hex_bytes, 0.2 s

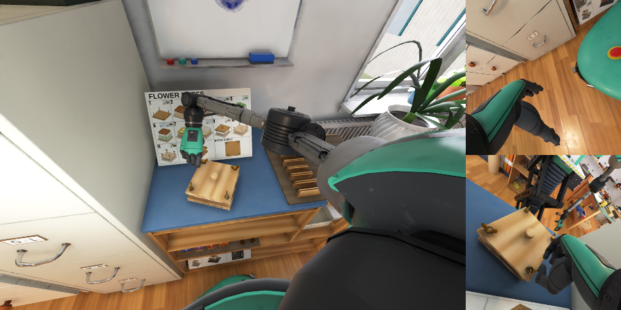R -111 477 427, -2 100 6, -1 6 -100, 4, tips 18 33 105, 18 61 107, 6 43 73, -10 40 65, -21 39 59. L -328 910 -266, 2 92 -39, 52 -34 -78, 96, tips 15 12 123, 21 -106 124, 4 -106 125, -13 -107 122, -28 -104 102. Base. Head -33 43. Camera 1367, 2 72 70, 100 -3 0

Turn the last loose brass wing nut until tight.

7DA8A67EF7F77E2638FAD80481E7FA8067E27F68097FC7F08008008007FF80D7EC800800800800800800000800800800800800800800800800800800800800800800800800800800800
